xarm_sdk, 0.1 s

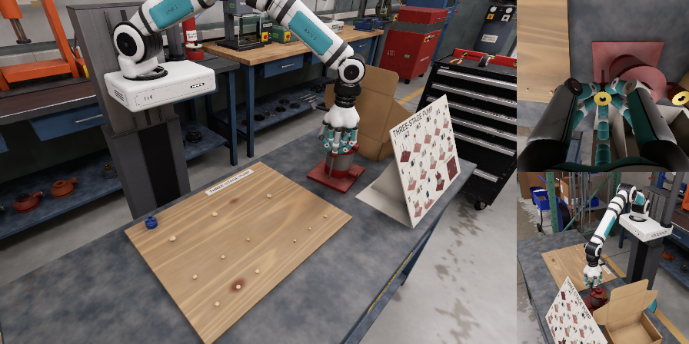R 632 344 145, 0 0 -100, 71 70 0, 23, tips 0 -20 147, 19 -7 146, 13 15 147, -10 16 147, -19 -4 147. Base. Camera 1030 -377 609, -59 56 -59, 68 73 1
arm.set_servo_cartesian([632.2, 343.6, 144.8, -180.0, 0.1, 134.6])
arm.set_gripper_position(124)
arm.move_thumb(0.0, -20.4, 147.2)
arm.move_index(18.9, -6.7, 146.3)
arm.move_middle(12.7, 14.6, 146.6)
arm.move_ring(-10.4, 15.7, 146.7)
arm.move_little(-18.8, -3.6, 147.2)
base.move(0.0, 0.0, 0.0)

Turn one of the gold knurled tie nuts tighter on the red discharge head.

arm.set_servo_cartesian([631.9, 344.9, 144.5, -179.9, 0.1, 109.1])
arm.set_gripper_position(39)
arm.move_thumb(0.0, -5.4, 140.2)
arm.move_index(1.9, -0.7, 137.3)
arm.move_middle(0.7, 2.6, 137.6)
arm.move_ring(-0.4, -0.3, 136.7)
arm.move_little(1.2, -2.6, 136.2)
base.move(0.1, 0.0, 0.0)
